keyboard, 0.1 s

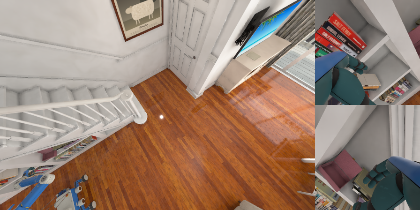R -1740 1556 -201, -10 98 15, -55 -18 82, 44, tips 15 17 124, 21 76 126, 4 77 126. L -2096 1387 -471, 0 100 0, 56 0 -83, 96, tips 15 12 123, 21 -106 124, 4 -106 125. Base. Camera 1930, -5 90 43, 100 5 0

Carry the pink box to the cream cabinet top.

R> f2 L> f2
